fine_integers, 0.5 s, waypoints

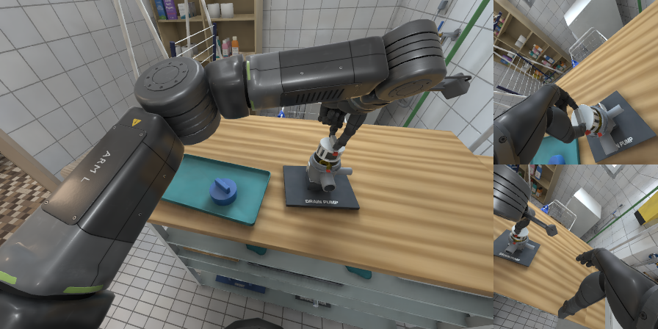R 413 -290 351, 0 0 -100, 100 0 0, 96, tips 15 -12 123, 21 106 124, 4 106 125, -13 107 122, -28 104 102. L 558 -66 190, -2 11 -99, -98 -21 0, 20, tips 15 -21 124, 15 -67 125, 6 -45 63, -10 -43 56, -22 -42 51. Base. Head 17 36. Camera 147 23 466, 68 24 -70, 29 -96 -4
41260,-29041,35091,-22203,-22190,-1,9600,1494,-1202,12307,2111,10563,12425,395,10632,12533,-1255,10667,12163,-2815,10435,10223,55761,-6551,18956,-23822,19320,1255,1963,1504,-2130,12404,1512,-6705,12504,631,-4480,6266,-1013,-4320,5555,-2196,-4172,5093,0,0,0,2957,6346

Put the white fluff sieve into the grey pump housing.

41248,-29042,35095,-22208,-22195,7,9600,1492,-1201,12307,2112,10562,12425,393,10631,12533,-1256,10666,12164,-2816,10434,10224,55925,-6435,17684,-23825,19316,1260,458,1598,-3537,12121,1703,-5350,12139,632,-4482,6258,-1026,-4350,5529,-2136,-4105,5113,14,-1,-2,2952,6344
